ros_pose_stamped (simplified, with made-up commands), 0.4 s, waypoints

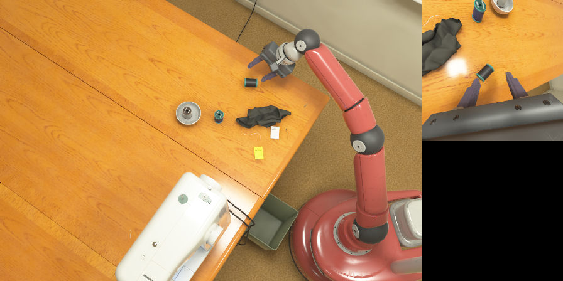R 359 -560 80, 56 -9 -82, 61 -63 49, 57. Camera 666 105 1453, -7 -31 -95, -98 19 1
pose: {position: {x: 0.3594, y: -0.5599, z: 0.0798}, orientation: {x: 0.866, y: 0.400, z: 0.249, w: 0.165}}
gripper: {position: 0.0566}

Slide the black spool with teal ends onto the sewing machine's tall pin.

pose: {position: {x: 0.3584, y: -0.5606, z: 0.0571}, orientation: {x: 0.734, y: 0.627, z: 0.172, w: 0.193}}
